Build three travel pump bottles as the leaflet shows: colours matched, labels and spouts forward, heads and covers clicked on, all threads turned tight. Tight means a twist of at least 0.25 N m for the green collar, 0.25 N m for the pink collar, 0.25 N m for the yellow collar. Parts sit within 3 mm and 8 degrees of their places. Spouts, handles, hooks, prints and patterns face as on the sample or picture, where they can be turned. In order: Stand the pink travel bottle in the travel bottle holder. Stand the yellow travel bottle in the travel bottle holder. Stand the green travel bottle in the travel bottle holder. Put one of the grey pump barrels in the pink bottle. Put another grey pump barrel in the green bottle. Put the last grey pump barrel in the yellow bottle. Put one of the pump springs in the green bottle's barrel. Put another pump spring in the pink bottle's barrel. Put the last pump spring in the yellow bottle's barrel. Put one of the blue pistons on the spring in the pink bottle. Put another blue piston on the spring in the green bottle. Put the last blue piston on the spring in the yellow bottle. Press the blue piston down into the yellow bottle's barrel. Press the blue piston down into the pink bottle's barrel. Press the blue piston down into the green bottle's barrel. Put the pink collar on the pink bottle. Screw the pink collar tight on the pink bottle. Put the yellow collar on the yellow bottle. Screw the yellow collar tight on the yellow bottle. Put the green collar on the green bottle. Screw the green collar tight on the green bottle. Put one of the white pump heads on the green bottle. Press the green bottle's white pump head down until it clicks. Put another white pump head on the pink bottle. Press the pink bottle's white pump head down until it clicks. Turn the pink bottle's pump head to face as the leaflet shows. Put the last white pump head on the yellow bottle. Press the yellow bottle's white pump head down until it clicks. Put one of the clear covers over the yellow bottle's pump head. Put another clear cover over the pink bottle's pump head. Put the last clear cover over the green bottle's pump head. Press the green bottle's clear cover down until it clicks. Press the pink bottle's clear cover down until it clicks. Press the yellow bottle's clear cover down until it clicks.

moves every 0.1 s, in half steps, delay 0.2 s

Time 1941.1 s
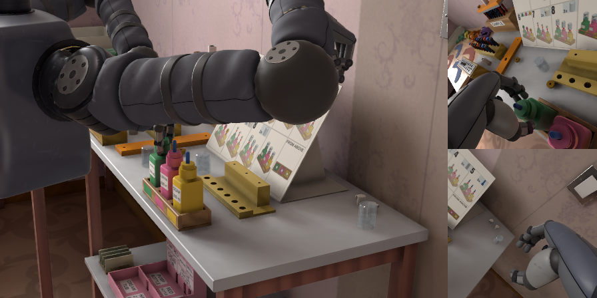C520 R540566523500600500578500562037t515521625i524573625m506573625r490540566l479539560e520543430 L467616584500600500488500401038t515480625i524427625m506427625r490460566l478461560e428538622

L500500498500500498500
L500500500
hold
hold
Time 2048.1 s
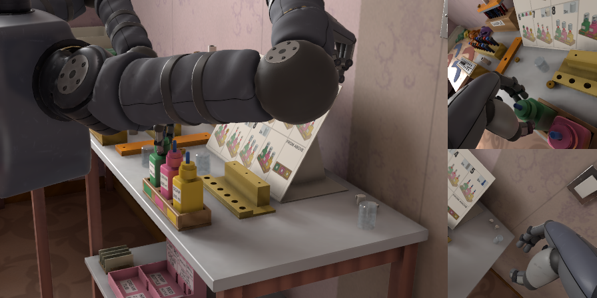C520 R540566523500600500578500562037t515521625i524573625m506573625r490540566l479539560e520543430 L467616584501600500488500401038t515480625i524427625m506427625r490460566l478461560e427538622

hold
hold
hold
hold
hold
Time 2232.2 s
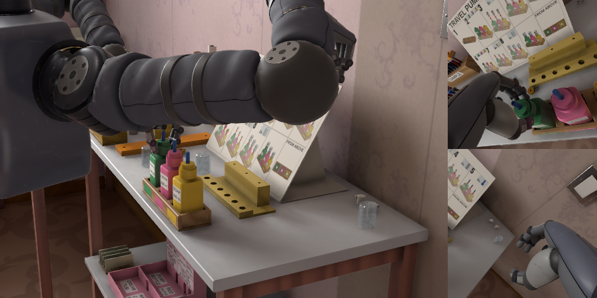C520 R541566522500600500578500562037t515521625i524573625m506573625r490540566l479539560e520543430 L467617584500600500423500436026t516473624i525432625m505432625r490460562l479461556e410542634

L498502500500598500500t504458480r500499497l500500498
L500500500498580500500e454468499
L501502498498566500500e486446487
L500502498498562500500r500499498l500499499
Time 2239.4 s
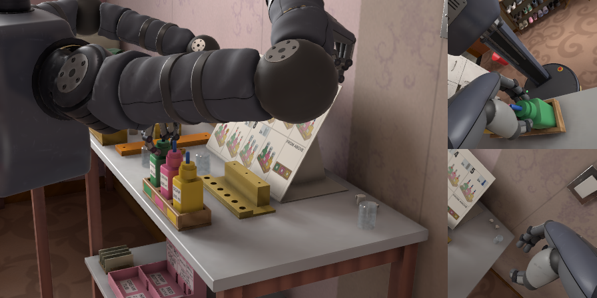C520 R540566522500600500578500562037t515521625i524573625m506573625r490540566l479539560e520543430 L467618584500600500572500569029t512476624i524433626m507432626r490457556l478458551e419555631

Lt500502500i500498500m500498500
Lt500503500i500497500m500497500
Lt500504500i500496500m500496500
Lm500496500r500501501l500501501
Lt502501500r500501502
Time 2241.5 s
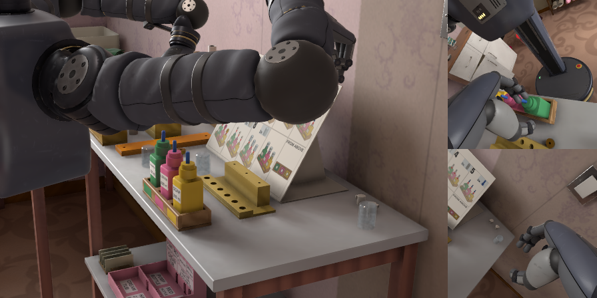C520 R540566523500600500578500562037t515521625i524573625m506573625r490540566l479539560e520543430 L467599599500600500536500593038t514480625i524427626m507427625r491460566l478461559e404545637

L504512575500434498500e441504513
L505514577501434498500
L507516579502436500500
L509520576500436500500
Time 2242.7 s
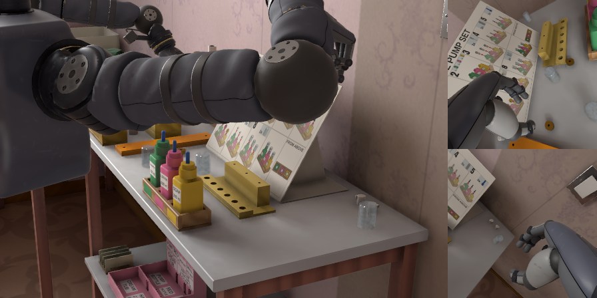C520 R540566523500600500578500562037t515521625i524573625m506573625r490540566l479539560e520543430 L474611649501600500410501543038t514480625i524427626m507427625r491460566l478461559e378549642

L541546580501438498500e550494496
L551548578502442500500
L557552572500446500500
L568554563502456500500
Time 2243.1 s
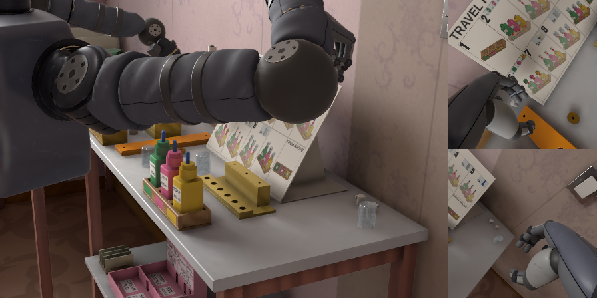C520 R540566523500600500578500562037t515521625i524573625m506573625r490540566l479539560e520543430 L481620667502600500400502496038t514480625i524427626m507427625r491460566l478461559e385549642

L571552552502468500500
L565542535502480500500
L550532518502490500500
L530516505
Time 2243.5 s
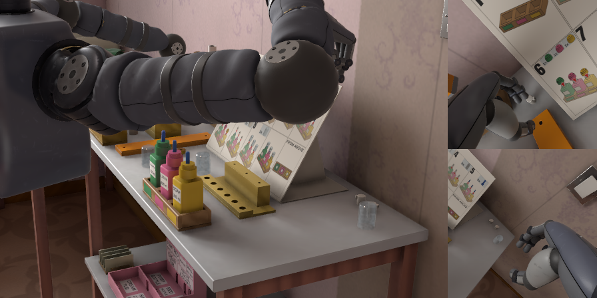C520 R540566523500600500578500562037t515521625i524573625m506573625r490540566l479539560e520543430 L494631682502600501407502464038t514480625i524427626m507427625r491460566l478461559e404557638

L510506499
hold
hold
L502514500t501495500i500505500m500504501
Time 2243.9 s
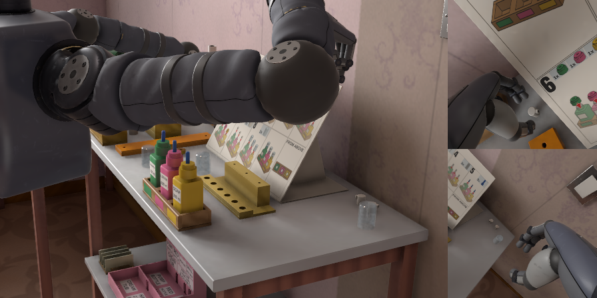C520 R541566523500600500578500562037t515521625i524573625m506573625r490540566l479539560e520543430 L501635684502600501409502459038t514480625i524427626m507427625r491460566l478461559e414563634

L504528499
L503536497t501497500i500502500m500501500
L502530500t500493499i499504499m500503499r500500499l501499499
L498518500t500499500i500501500m500502500r499500500l501500500e507510496
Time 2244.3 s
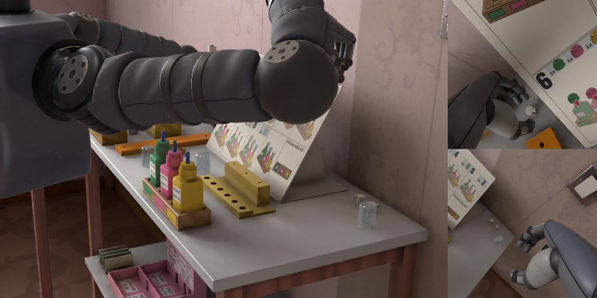C520 R540566523500600500578500562037t515521625i524573625m506573625r490540566l479539560e520543430 L501638684502600501409502460031t515477625i524431626m507430626r491460566l478461559e414566634

L498506500e506498499
Lr500500501
hold
Lt500495500i500505500m500505500
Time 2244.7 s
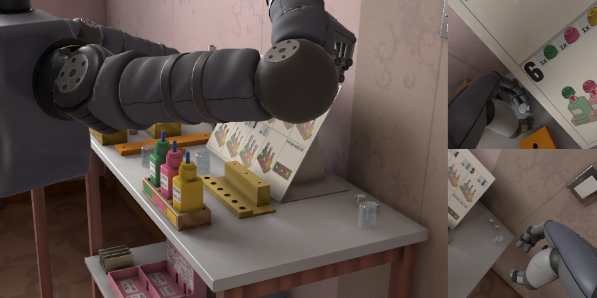C520 R540566523500600500578500562037t515521625i524573625m506573625r490540566l479539560e520543430 L501642684502600501409502460027t515474624i524432626m506432626r490460566l479461559e416568633

Lt500494500i500506500m500506500
Lt500494500i500506500m500506500
Lt500495500i500506500m500506500
Lt500495500i500506500m500506500
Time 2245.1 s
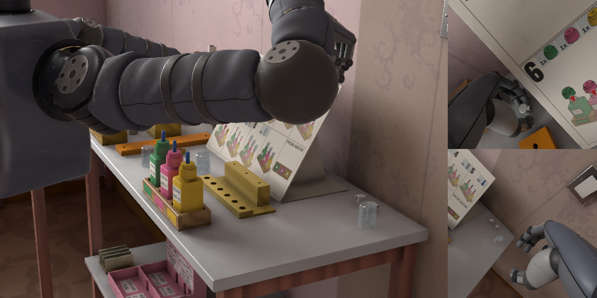C520 R540566523500600500578500562037t515521625i524573625m506573625r490540566l479539560e520543430 L501642684502600501409502460020t515471625i524436626m506436626r490460566l479461560e416568633

Lt500499500i500507500m500506500
Lt500496499i499503499m500502499
Lt501490497i499503498m499503497r500500498l500499498
Lt501487496r500500497l501500497
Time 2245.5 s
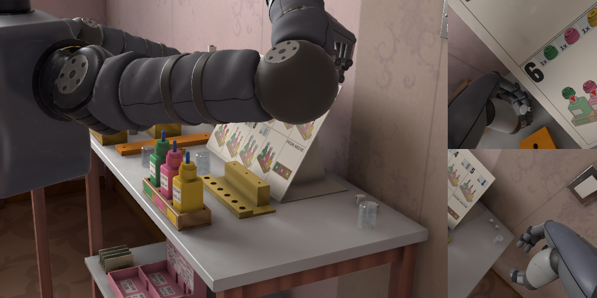C520 R540566523500600500578500562037t515521625i524573625m506573625r490540566l479539560e520543430 L501642684502600502409502460012t515469625i524442626m507442627r490460566l479461560e416568633

Li499505498m500505498r500500497l501500497
L500496500r500500497l501500497
L498482499r500500497
L493462496
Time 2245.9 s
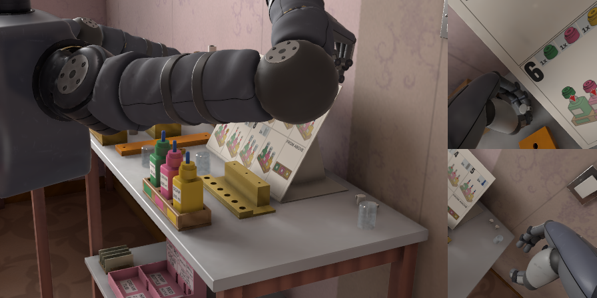C520 R540566523500600500578500562037t515521625i524573625m506573625r490540566l479539560e520543430 L501642684502600501409502460010t515466624i524441626m506441625r490460563l479461557e416568633

L484434487500502500500i499506498r500500497l500500498
L476414479500504500500
L469402469500506502500
L465402459501508504500r499499498l500499498
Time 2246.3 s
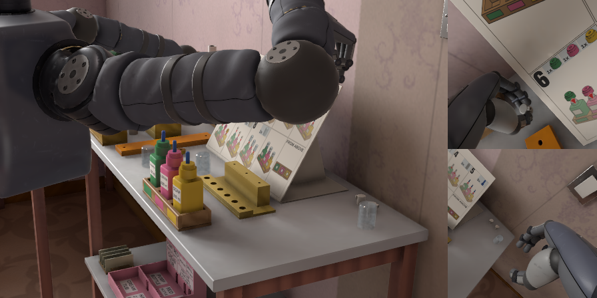C520 R541566523500600500578500562037t515521625i524573625m506573625r490540566l479539560e520543430 L500635683502600502408502460010t515466624i524441626m507441626r491460560l479461554e412561635

L464408447501512504500e433442513
L464416439501516506500
L462424431501518506500r500499499l500499499
L460430423504522507500
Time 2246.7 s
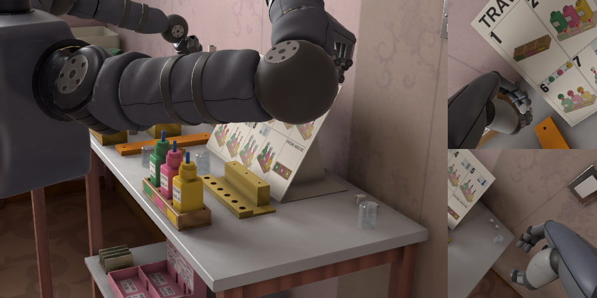C520 R540566522500600500578500562037t515521625i524573625m506573625r490540566l479539560e520543430 L493614674501600503406501466010t515467624i524442626m507441626r490459557l479460552e398544639

L460440413504524509500e451452492
L462448406502526510500r500498499l500499500e456458490
L461458403503528512500e463466491
L463466400503530512500e469472491
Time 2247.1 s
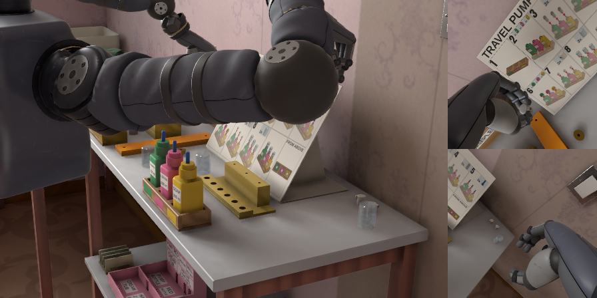C520 R540566523500600500578500562037t515521625i524573625m506573625r490540566l479539560e521543430 L484599658497600506402498480010t515467624i524442626m507441626r490459557l478459551e385533638

L464476398501530512500e479476491
L465482395501532514500e487478491
L469488392501534514500e498480490
L471494392500534515500e506480490
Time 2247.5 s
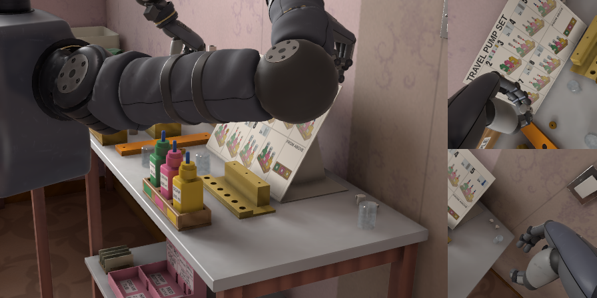C520 R540566523500600500578500562037t515521625i524573625m506573625r490540566l479539560e520543430 L475592637491599510400490501010t515467624i524442626m507441626r490457556l478458551e378527636

L473502391500532515500e518480489
L475506391500534515500e528480489
L478512390500534516500
L483516393498534517500
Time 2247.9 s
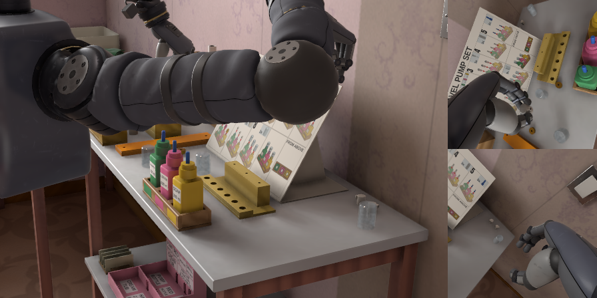C520 R540566523500600500578500562037t515521625i524573625m506573625r490540566l479539560e520543430 L469590614484598515405480525010t515467624i524442626m507441626r490457556l478458551e379522634

L495522396498534517500
L505528406498532517500e582494481
L521526437497526513500e578502482
L533522469498516509500
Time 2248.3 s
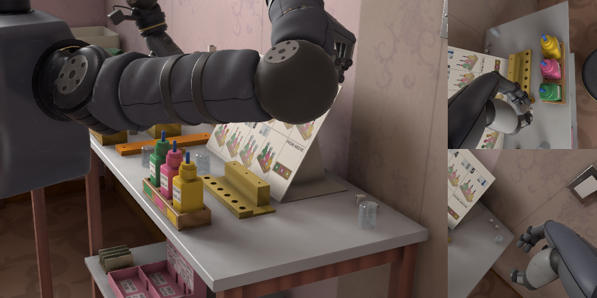C520 R540566523500600500578500562037t515521625i524573625m506573625r490540566l479539560e521543430 L465593591476595520418469548010t515467624i524442626m507441626r490457556l478458551e390519631

L524512490
L508504500498502500500
Lt502490497m499506497
hold
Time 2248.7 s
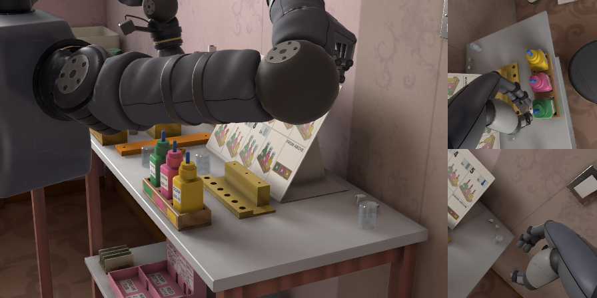C520 R541566522500600500578500562037t515521625i524573625m506573625r490540566l479539560e520543430 L470598582472593523427464559010t515467624i524442626m507441626r490457556l478458551e404520628

hold
hold
L498510500t501486496i498508497m500507497
L496520501500502502500t501485495i498509497m500508497
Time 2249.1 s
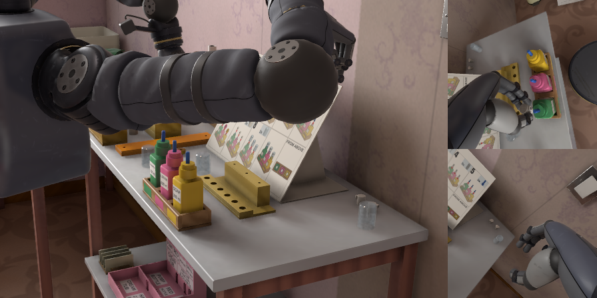C520 R540566523500600500578500562037t515521625i524573625m506573625r490540566l479539560e520543430 L470598582472594522428465559010t516467624i524442626m506442625r490457556l478458551e403520628

L496526501503502503500t501484495
L499526502
L498520500
L498510500
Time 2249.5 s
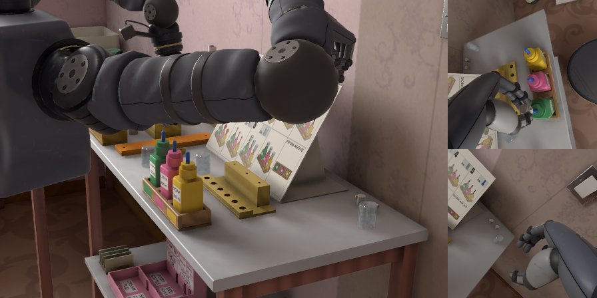C520 R540566523500600500578500562037t515521625i524573625m506573625r490540566l479539560e520543430 L469602582471593524429463559010t516467624i524442625m506442625r490457556l478458551e405522628

L495504503
L491500506498500499500
L491500506491500490500e468508514
L493500506483500480500e447518526
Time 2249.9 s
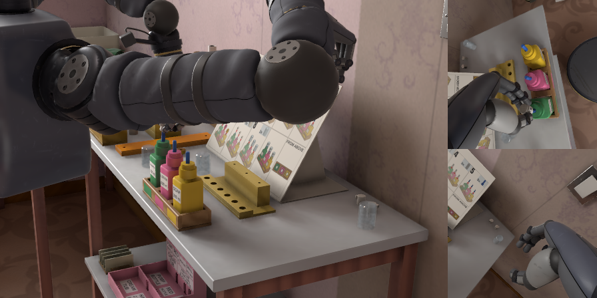C520 R540566523500600500578500562037t515521625i524573625m506573625r490540566l479539560e520543430 L469604583471593524429463559009t516467624i524442625m506442626r490457556l478458551e405523629

L492500508479500474500
L492502508479500474500
L493504506477500475500
L495508503480500476500
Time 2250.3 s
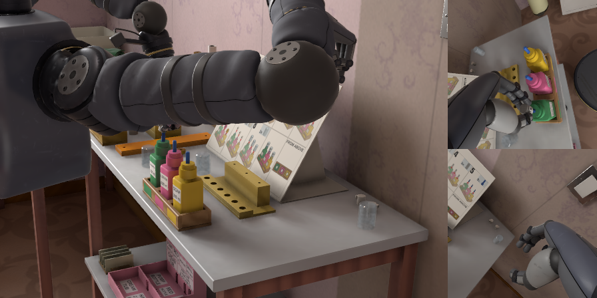C520 R541566522500600500578500562037t515521625i524573625m506573625r490540566l479539560e520543430 L468604584483598514425478562009t516467624i524442625m506442626r490457556l478458551e395527634

L497508503488500484500
L498510500495502495500
hold
hold
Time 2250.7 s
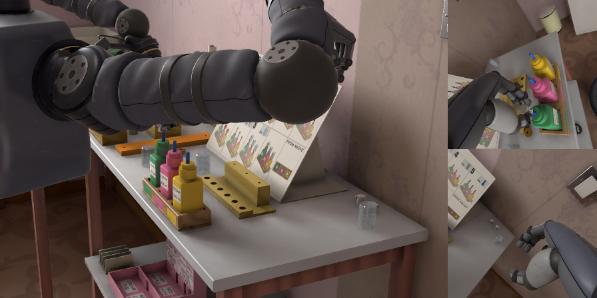C520 R540566523500600500578500562037t515521625i524573625m506573625r490540566l479539560e520543430 L467605584500600500423500564009t516467624i524442625m506442625r490457556l478458551e384535639

hold
hold
L500502502501500506500
L502496500502500508500
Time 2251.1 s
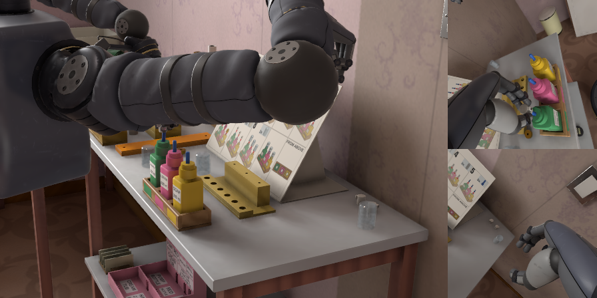C520 R540566522500600500578500562037t515521625i524573625m506573625r490540566l479539560e520543430 L467605584500600500424501564009t516467624i524443625m506443625r490457556l478458551e384536639

L502496500503500505500
hold
L498500499500500502500
hold
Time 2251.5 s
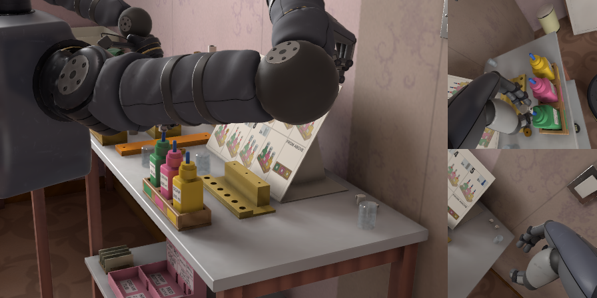C520 R541566523500600500578500562037t515521625i524573625m506573625r490540566l479539560e520543430 L468604584497600501424497564009t516467624i524442625m506442625r490457556l478458551e385535638

L500500500t501488497i498506498m500505498
Lt500496499i499502499m500502499
Lt500501500i500499500m500499500
L500498500t500502500i500498500m500498500
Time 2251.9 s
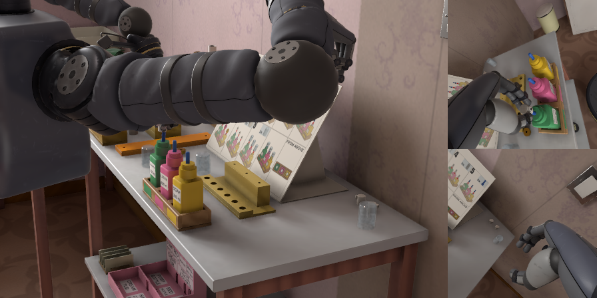C520 R540566523500600500578500562037t515521625i524573625m506573625r490540566l479539560e520543430 L467605584496600501424496564010t515467625i524442626m507442626r490457556l478458551e385535638

Lt500503500i500497500m500497500
Lm500497500
Li500497500m500497500
Lt500499500r500501502l500500503
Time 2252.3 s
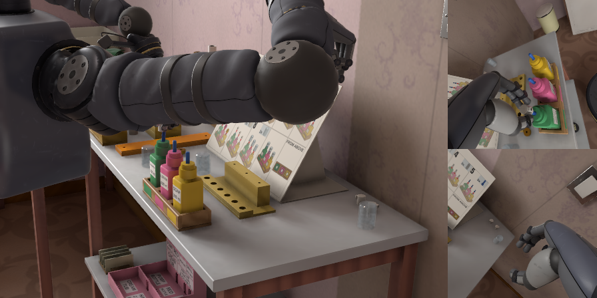C520 R540566523500600500578500562037t515521625i524573625m506573625r490540566l479539560e520543430 L467604584496600501424496564016t515470625i524439626m507439626r490457556l478458551e385535638

Li500499500r500502506l501502505
Lr500501504l501503504
Lr500503504l500502504
Lr500502504l500501504
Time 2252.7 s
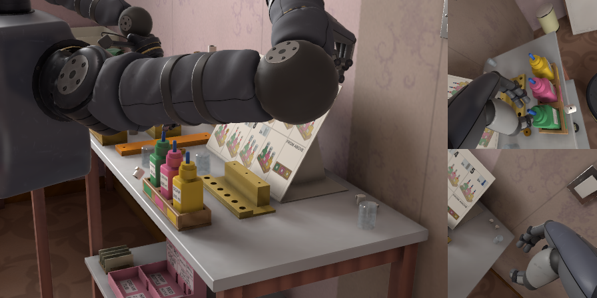C520 R540566523500600500578500562037t515521625i524573625m506573625r490540566l479539560e520543430 L467604584496600501424496564018t515470625i524437626m507437626r490459560l478460555e385535638

Ll500500502
Ll501500502
Lr500499501
Lr500499501
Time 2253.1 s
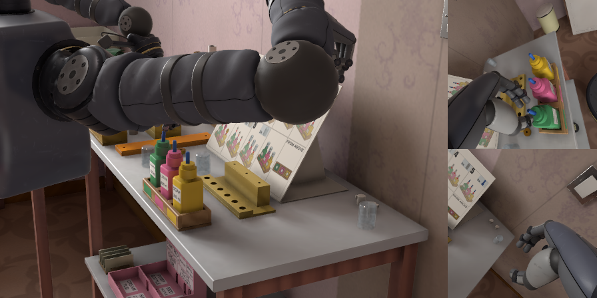C520 R540566523500600500578500562037t515521625i524573625m506573625r490540566l479539560e520543430 L467604584496600501424496564018t515470625i524437626m507437626r490461564l478461559e385535638

Lr500499501
hold
hold
L500488500t500505500i500494500m500494500
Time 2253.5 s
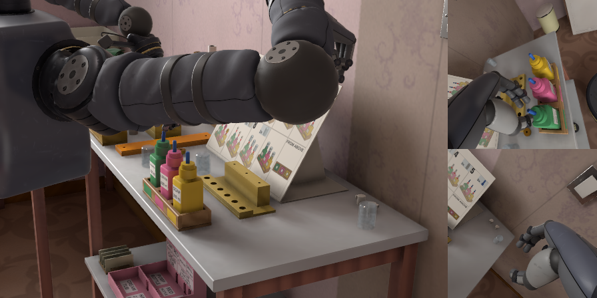C520 R540566523500600500578500562037t515521625i524573625m506573625r490540566l479539560e520543430 L467604584496600501424496564018t515470625i524437626m507437626r490460566l479461560e385535638

L500472500t500506500
L500458500e490480494
L500454500e490478494
L500458500e493484496
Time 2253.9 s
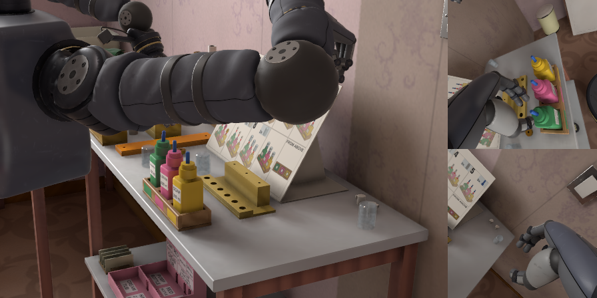C520 R540566523500600500578500562037t515521625i524573625m506573625r490540566l479539560e520543430 L467600584496600501424496564028t515474625i524432626m507432626r490460566l479461560e385534638

L500466500e493490498
L500482500e496496499
Le498500500
L500500500
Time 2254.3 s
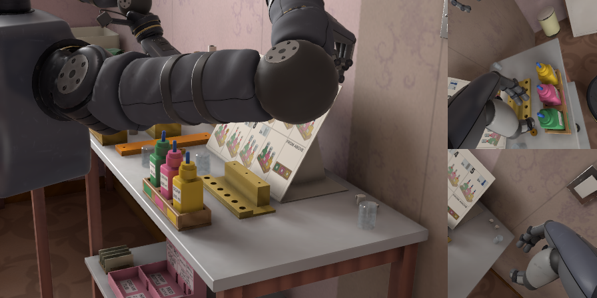C520 R540566523500600500578500562037t515521625i524573625m506573625r490540566l479539560e520543430 L467592584496600501424497564030t515476625i524431626m507431626r490460566l479461560e383530637

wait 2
Lt500504500i499494501m499504497
Lt499515501i497482502m498517486
Lt499527500i496472500m499525467
Lt500530498i495472497m500517462
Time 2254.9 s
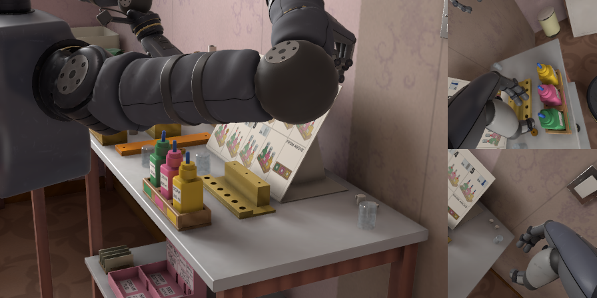C520 R540566523500600500578500562037t515521625i524573625m506573625r490540566l479539560e520543430 L468592584496600501424496564032t515478625i523427626m506434623r490460566l479461560e383530637

Lt501522497i494482496m501507468
Lm501502485
Lm501501493
Lm500500496
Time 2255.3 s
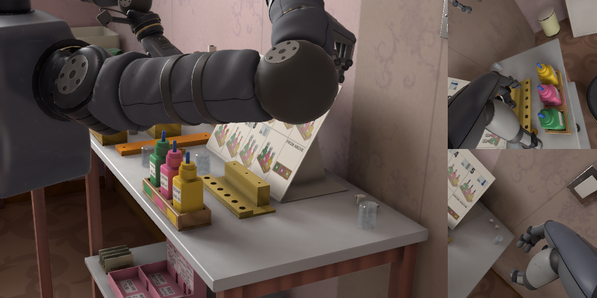C520 R540566523500600500578500562037t515521625i524573625m506573625r490540566l479539560e520543430 L468592584496600501424496564070t515511623i517396624m506456579r490460566l479461560e383530637

hold
hold
L491490515500486500500t500497501i500506502
L481480532500472498500t500489502i500517502
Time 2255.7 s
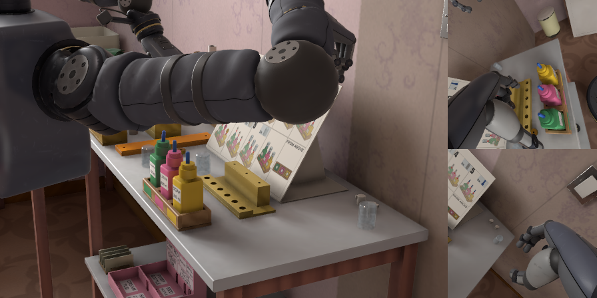C520 R540566523500600500578500562037t515521625i524573625m506573625r490540566l479539560e520543430 L468592584496600501424496564072t515513623i515394624m506457574r490460566l479461560e383530637

L467478550501456498500t500489501i500517501e427476489
L458482562501442498500t500487500i500511500e416478484
L455486569501436498500t500490500i500511500
L456490571502436500500t500488500i500512500
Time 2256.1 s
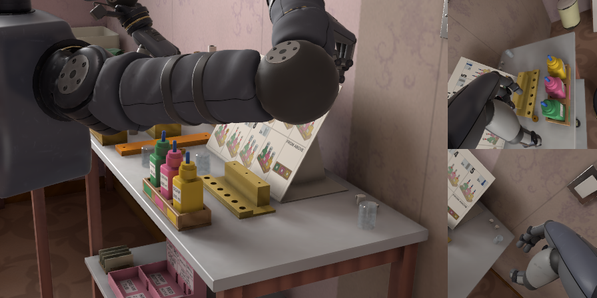C520 R541566523500600500578500562037t515521625i524573625m506573625r490540566l479539560e520543430 L463588592497600501410497543052t515501625i516412625m506457574r490460566l479461560e374528636

L456490571502436500500t500488500i500511500
L456492571502434500500t500489500i500505500
L456494571502434500500t500490500i500505500e447530493
L456496571502434500500t500501500
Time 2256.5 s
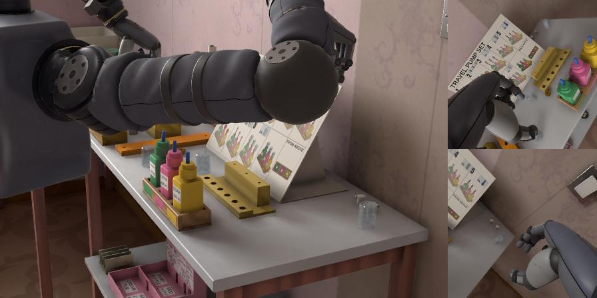C520 R540566523500600500578500562037t515521625i524573625m506573625r490540566l479539560e520543430 L453586607499600500400499496031t515487625i516425626m506457574r490460566l479461560e355528633

L456498571502434500500t500497499i500509498m500500499r500500499l500500499
L459498568502438500500t500499500i500501500m500499500r500500501l500500499e472528497
L467500556502448501500t500494499i500504499r499500500e484524502
L473502542500462502500t500498500i500497501m500500501r500500501l500500501e492512500
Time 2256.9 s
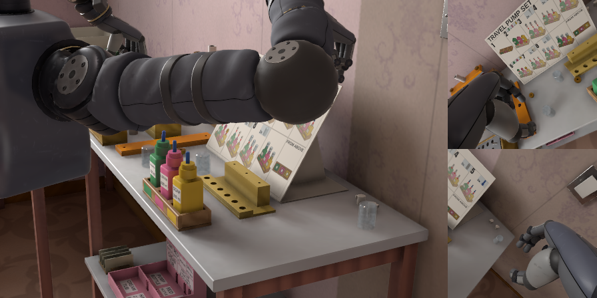C520 R540566523500600500578500562037t515521625i524573625m506573625r490540566l479539560e520543430 L444585622500600500414500450023t515482624i516431625m506457573r490460565l479461559e345535631

L487502524500480502500t500497500i500503500r500500499l500500501
L496502507t500492499i500507499m500500498r500500498l500500498
Lt499499500i499499500m501500500r500500501l501500500
Lm500500501r500500501
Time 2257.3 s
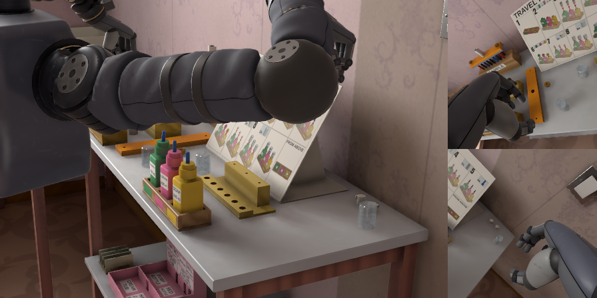C520 R540566523500600500578500562037t515521625i524573625m506573625r490540566l479539560e520543430 L439586630500600500428500431019t515478624i516431625m506457574r490460566l479461560e342538631

Lt500504501l500500501
Rt500496500i499505501m500496498 Li500498500
Rt500486501i497515502m499483487
Rt500476500i495525500m499473469
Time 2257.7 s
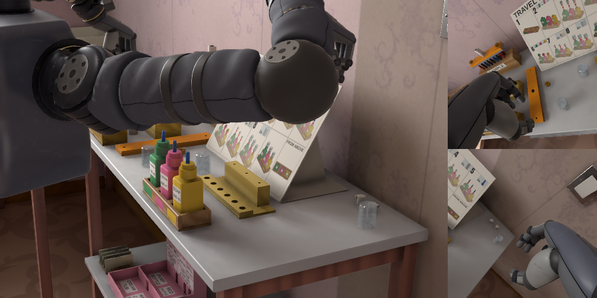C520 R540566523500600500578500562037t515521625i524574625m506573625r490540566l479539560e520543430 L439586630499600500427500431019t515478624i515430625m506457574r490460566l479461560e342538631

Rt500473498i494525497m500477461
Rt501481497i494516496m501489469
Ri496507498m501497484
Rm501499493
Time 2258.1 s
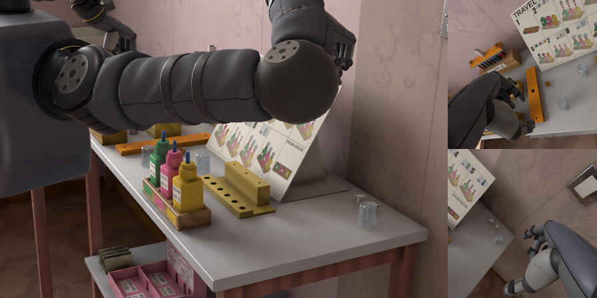C520 R540566523500600500578500562064t515494624i518602625m505544588r490540566l479539560e520543430 L439586630499600500427500431020t515478625i515429625m506457574r490460566l479461560e342538631

Rm500501495
hold
hold
R499502502t500502501i500499500
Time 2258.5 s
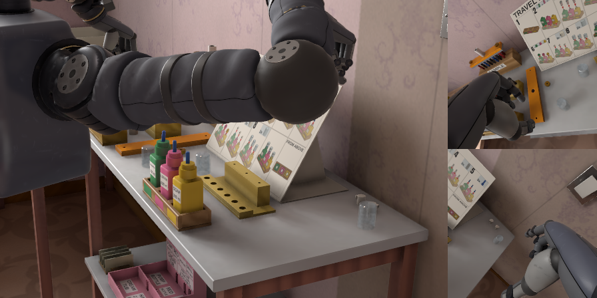C520 R540566523500600500578500562071t515488623i515606624m506543575r490540566l479539560e520543430 L439586630499600500427500431020t515478625i515429625m506457574r490460566l479461560e342538631

R488508511500498500500t500516502i500491502
R479518522500496500500t500518502i500486502
R468534535500494500500i500484501
R459550543500492500500t500510500i500488500
R459560543500492500500t500512500i500490500
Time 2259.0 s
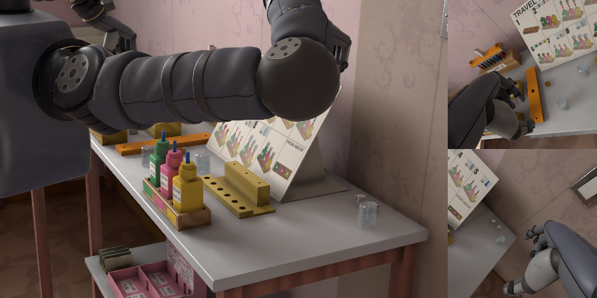C520 R538568525500600500577500563054t516501625i515597625m506544574r490540566l479539560e521542431 L439586629499600500427500431020t515478625i515429625m506457574r490460566l479461560e342538631

R466564537500492500500t500512500i500489500
R477556524500494500500t500510500i500489500
R488542511t500499500i500499500
R495524503t500504499i500495499m500500498r500501499l500500499
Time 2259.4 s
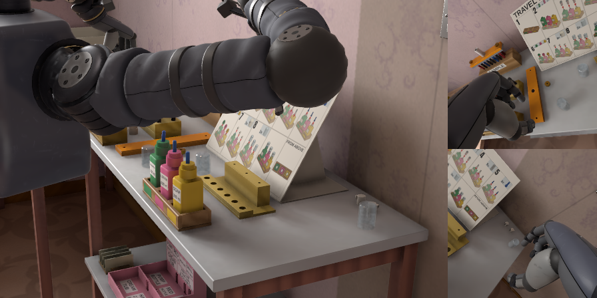C520 R530580534500600499573500568032t515515625i515581626m506544574r490540566l479539560e524540437 L439586630499600500427500431020t515478625i515429625m506457574r490460566l479461560e342538631

Ri500495500m501500500r500500501l501500500
Rm500500501r500500501
Rt500502500i500498500m500500501
Rt500507499i501493498m500500497r500500498l500500498
